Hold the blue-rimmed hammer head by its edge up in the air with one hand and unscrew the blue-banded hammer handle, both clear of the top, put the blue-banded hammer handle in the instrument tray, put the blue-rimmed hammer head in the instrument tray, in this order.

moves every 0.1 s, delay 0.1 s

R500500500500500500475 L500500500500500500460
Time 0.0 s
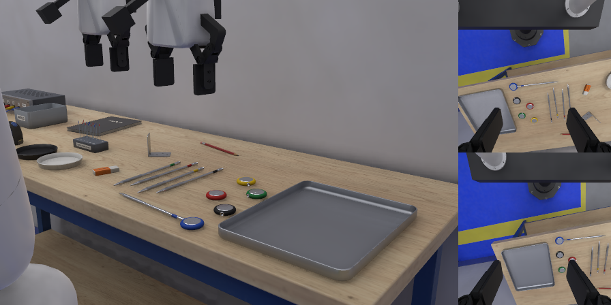C516 R484524418500600500437500578089e462482317 L447522466500600500437500578089e344482463

R500506505500504500500 L500502507500497500460
R500515513500511500500 L499505519500492500460
R499523519500517500500 L498509532500486500460
R499525522500519500500 L498510539500483500471
R499524522500520500500 L498510541500482500500
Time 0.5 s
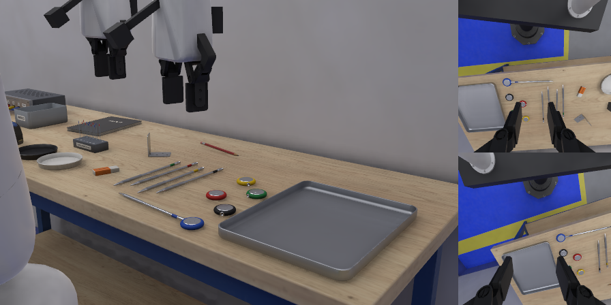C516 R484530423500600500450500587064e461482320 L447524474500600500428500569032e344482463

R499527523500520500500 L498512543500482500500
R499527523500520500500 L497512544500481500500
R500525522501520500500 L498511542500482500500
R499525522501519500500 L498511543500481500500
R498525522501519500500 L498512544500481500500
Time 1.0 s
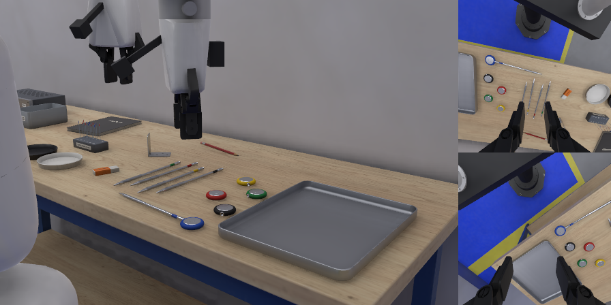C516 R484542434500600499482500598064e460481330 L446530495500600500410500544030e346481463

R499526522500519500500 L498511542501482499500
R500525523501520500500 L498511542501482500500
R500526523501520499500 L497510539500483500500
R499525522501520499500 L498509534500485500500
R499526521500519500500 L499506523500490499500
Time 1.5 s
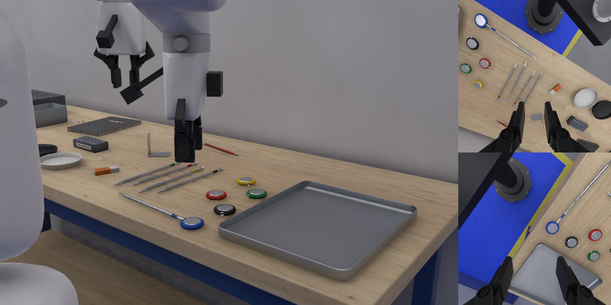C516 R484555445500600500514500599064e459482341 L445535515499600499401500515030e352481464

R499526522500520500500 L500503512
R499528521501520500500
R499527520501520500500 L500499500501500500500
R499529516501519500500
R499531513500519500500 L500500500
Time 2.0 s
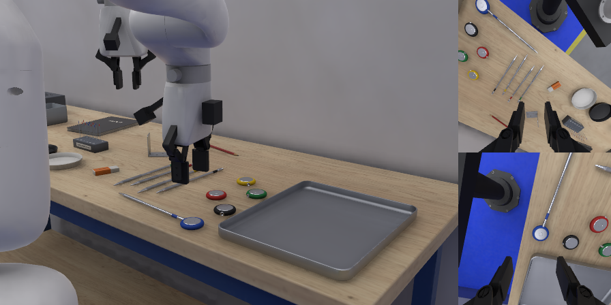C516 R483568455500600499546501589064e458485353 L445536519500600500400500508030e354481464

R499531508501518500500
R500530504501517500500
R500522501501513500500
hold
R500502500
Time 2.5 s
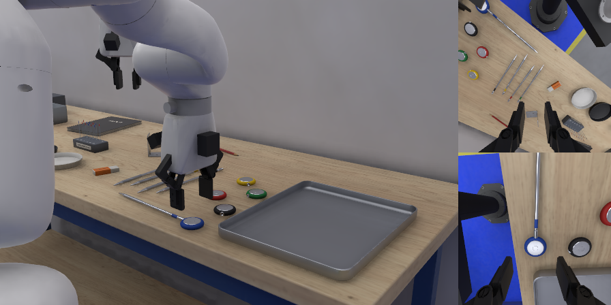C516 R483581458500600500568500573064e458487360 L445536519500600500400500509030e354481464

hold
hold
hold
R500501500
R500509500
R500518501500501500500
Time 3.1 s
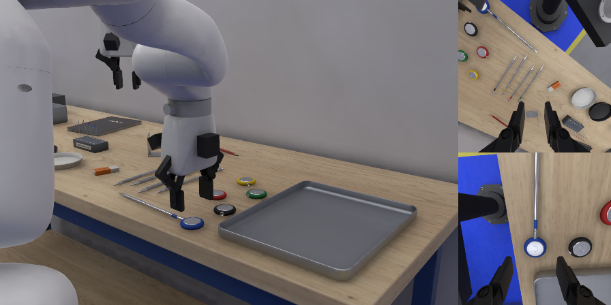C516 R483581458500600500569500573064e458487360 L445536519500600500400500509030e354481464

R500524501
R499521501
R499515501
R499512500
R500507501
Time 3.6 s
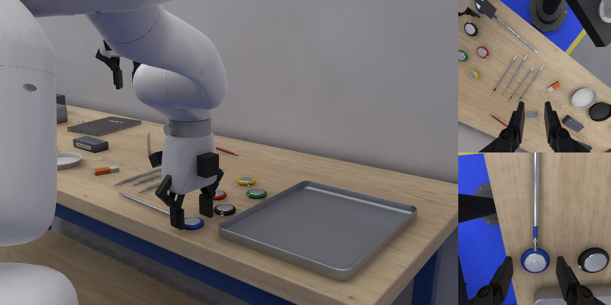C516 R483591459500600500569500572064e458489363 L445536519500600500400500509030e354481464

hold
hold
R500499500500500500460
R500499500500500500460
R500500500500500500460
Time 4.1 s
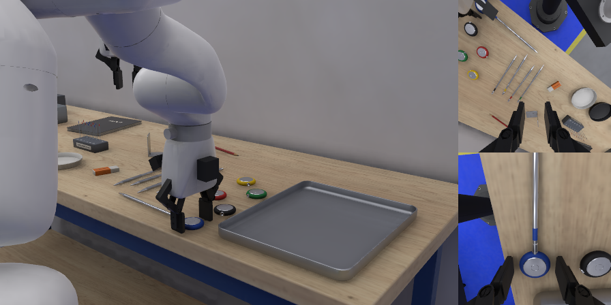C516 R483592459500600500569500572056e458489364 L445536519500600500400500509030e354481464

R500500500500500500460
R500500500500500500490
R500500500500500500490
R500500500500500500490
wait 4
R500493500 L502501498494500495500
R500485500 L504501496488500489500
R501473502504501503500 L503502496484500486500
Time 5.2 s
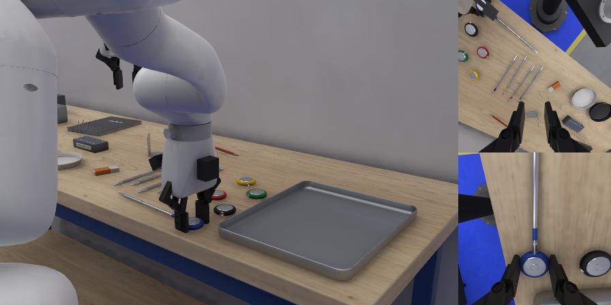C516 R483591459500600500569500572043e458489364 L446536518502600498400502509030e354481464

R502467503508503507500 L504501495484500485500
R508464503511504511500 L505501495484500485500
R512464504512504513500 L503501496484500485500
R517465507513503513500 L503500497484500485500
R521467508513504513500 L504501495483500485500
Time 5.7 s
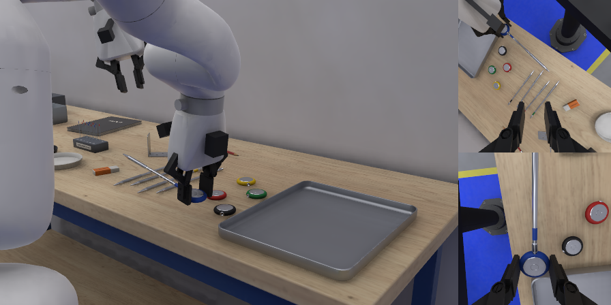C516 R485577460489599513572499569043e460485355 L448537516524593473404526505030e351481465

R522472508512503512500 L505500496483500485500
R518478506509503510500 L504501496483500485500
R511487504506501506500 L504501496484500485500
R504494502 L503501496484500485500
L503500496484500485500
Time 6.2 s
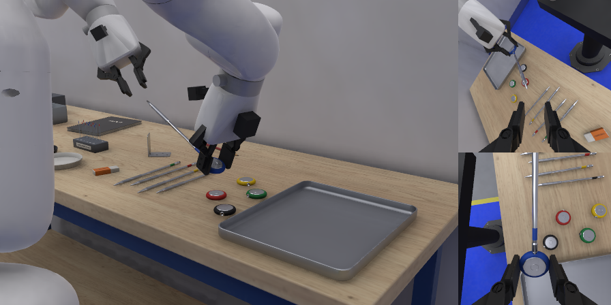C516 R494564463474592530575500566043e463485352 L450537514544574449413549495030e351481467

L504500495483500485500
L504500496483500485500
L503501496484500486500
L502500498490500491500
hold
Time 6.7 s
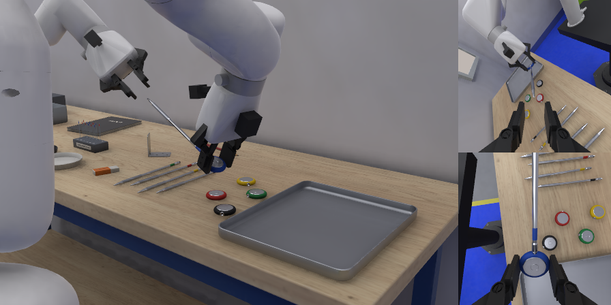C516 R494564463474591530575500566043e463485352 L452537512558546433426564480030e357482469

L501500499499500499500
L499501500
hold
L504503495
L513509486499500500500
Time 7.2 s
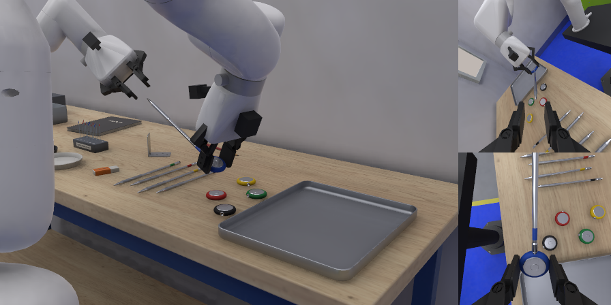C516 R494564463473591530575500566043e463485352 L452537512560541431429566477030e358482470

L521515476
L524518473499499501500
L522516476499499501500
L518513480
L513509486
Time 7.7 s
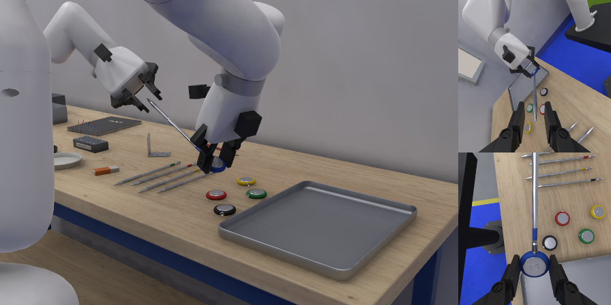C516 R494564463473592530575500566043e463485352 L460543502560540431428565476030e359482468

L505505493
hold
hold
L500500500500500500470
hold
